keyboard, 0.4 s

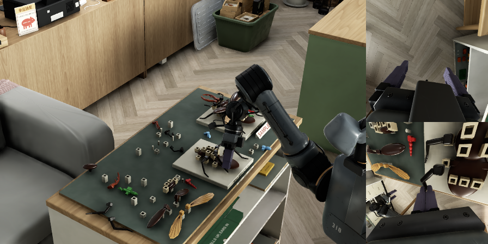R 185 1178 1561, -16 89 -43, 32 46 83, 5. L 196 1403 930, 0 100 0, -55 0 84, 94. Base. Camera 2110, 1 54 84, 100 -2 0

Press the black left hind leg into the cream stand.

R> f22 s1 x5
